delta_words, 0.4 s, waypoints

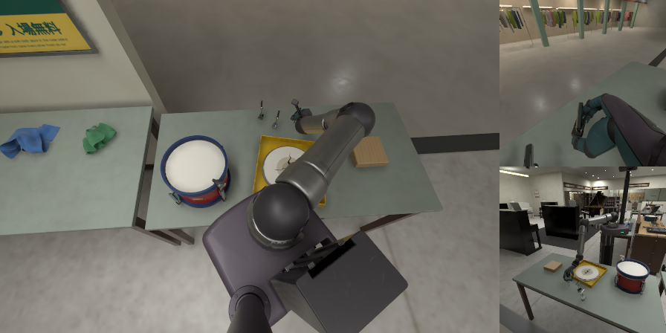R 246 926 759, -36 79 50, 82 2 57, 30, tips 15 24 124, 24 69 125, 7 69 125, -10 43 56, -22 42 51. Base. Head -33 63. Camera 1020, 0 90 45, 100 0 0

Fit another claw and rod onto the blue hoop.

R left 82 up 111 near 30 ccw 14 close 15t502518496i499491498m500492497r500500500l500500500 B500500500
